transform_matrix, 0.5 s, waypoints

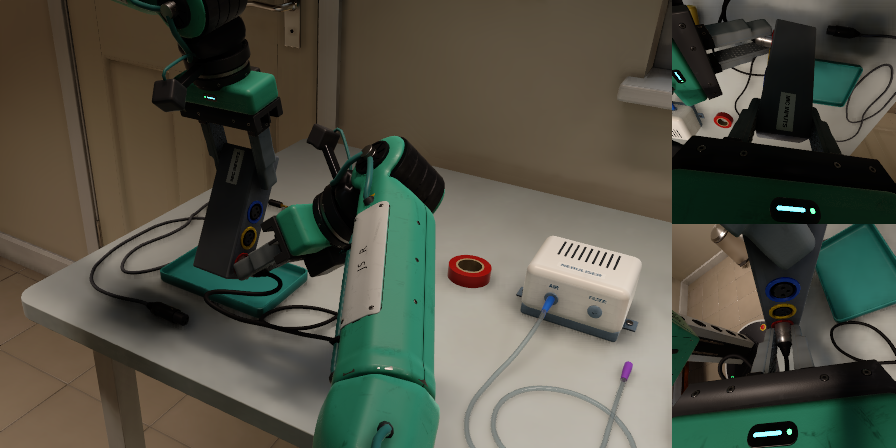R 440 275 124, -67 38 -64, 68 66 -32, 18. L 438 343 213, 18 12 -98, -71 70 -5, 55. Camera 398 -405 537, 17 87 -46, 98 -18 3
right matrix: -0.295 0.682 -0.669 0.440 0.650 0.657 0.383 0.275 0.701 -0.321 -0.637 0.124; gripper: 0.018
left matrix: -0.678 -0.712 0.182 0.438 -0.703 0.701 0.120 0.343 -0.213 -0.047 -0.976 0.213; gripper: 0.055

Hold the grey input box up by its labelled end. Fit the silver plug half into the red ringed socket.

right matrix: -0.292 0.683 -0.669 0.442 0.651 0.655 0.384 0.272 0.700 -0.323 -0.636 0.124; gripper: 0.030
left matrix: -0.685 -0.707 0.174 0.438 -0.698 0.706 0.121 0.344 -0.208 -0.039 -0.977 0.214; gripper: 0.045
